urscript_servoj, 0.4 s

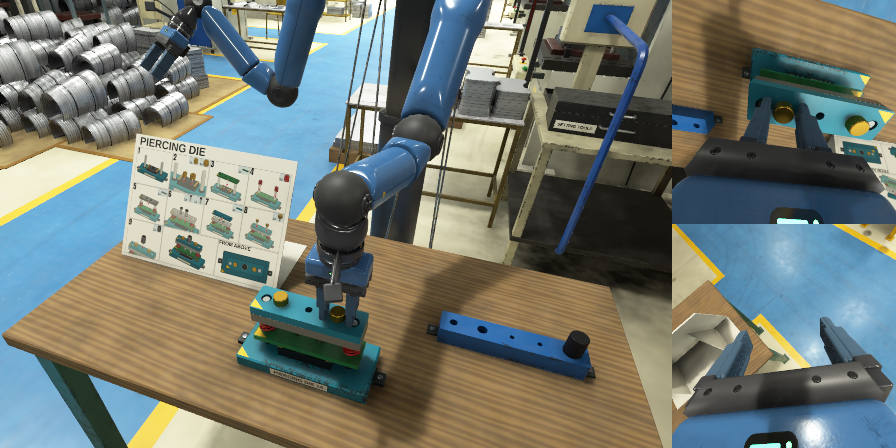R joints 59 9 132 32 -103 152, 403 -530 353, 70 -16 -69, -23 -97 0, 94. L joints 12 30 72 0 -102 -168, 601 323 149, 0 0 -100, 40 -92 0, 35. Torso joints 832. Base. Camera 960 608 650, -63 -52 -57, -65 76 3
servoj([1.0308, 0.1652, 2.2975, 0.5615, -1.8006, 2.6602]) # right
rq_move(0) # right
servoj([0.2046, 0.5246, 1.2613, 0.0003, -1.7858, -2.9396]) # left
rq_move(159) # left
set_torso([0.832])
set_base([0.000, 0.000, 0.0000])

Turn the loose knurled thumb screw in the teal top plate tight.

servoj([1.0294, 0.1654, 2.2972, 0.5603, -1.8002, 2.6607]) # right
servoj([0.2064, 0.5237, 1.2582, 0.0000, -1.7824, -2.4541]) # left
set_base([0.000, 0.000, -0.0002])
